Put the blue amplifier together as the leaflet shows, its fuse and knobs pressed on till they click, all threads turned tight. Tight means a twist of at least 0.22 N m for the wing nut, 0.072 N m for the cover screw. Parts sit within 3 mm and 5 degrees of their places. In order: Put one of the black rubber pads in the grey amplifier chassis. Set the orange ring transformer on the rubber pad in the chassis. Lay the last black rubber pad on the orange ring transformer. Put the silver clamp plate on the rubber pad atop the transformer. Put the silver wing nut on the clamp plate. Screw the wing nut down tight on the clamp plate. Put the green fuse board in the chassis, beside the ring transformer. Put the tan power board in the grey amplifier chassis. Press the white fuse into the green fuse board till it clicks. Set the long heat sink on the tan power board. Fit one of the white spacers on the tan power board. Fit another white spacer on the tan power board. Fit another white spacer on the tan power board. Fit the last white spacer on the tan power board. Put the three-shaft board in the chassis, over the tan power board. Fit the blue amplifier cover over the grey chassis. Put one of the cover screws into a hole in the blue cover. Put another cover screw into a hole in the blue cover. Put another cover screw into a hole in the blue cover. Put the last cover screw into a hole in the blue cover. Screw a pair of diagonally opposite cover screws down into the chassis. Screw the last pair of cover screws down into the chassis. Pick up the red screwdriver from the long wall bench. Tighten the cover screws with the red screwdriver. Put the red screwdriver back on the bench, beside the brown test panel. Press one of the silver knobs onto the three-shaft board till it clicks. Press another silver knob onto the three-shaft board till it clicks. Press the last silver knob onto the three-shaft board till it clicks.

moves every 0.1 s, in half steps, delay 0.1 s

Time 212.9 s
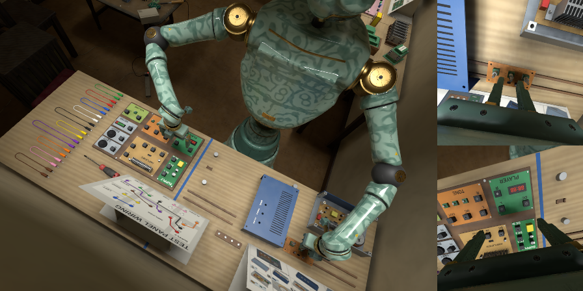C563 R474728366500600500589500455110e456655433 L611741258500600501588500453027e656665311

hold
L502522500
L504544499498498498500
L502552498
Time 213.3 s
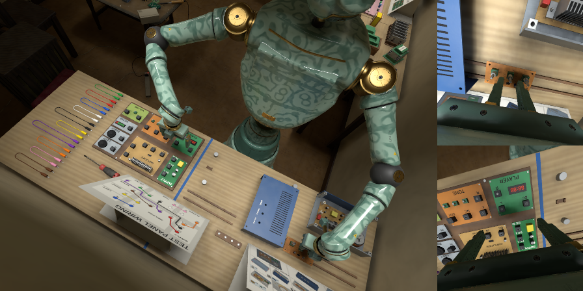C563 R474728366500600500589500455110e456655433 L611745258500600500588500453027e655666311

L502546500
L500534502
L500520500
hold
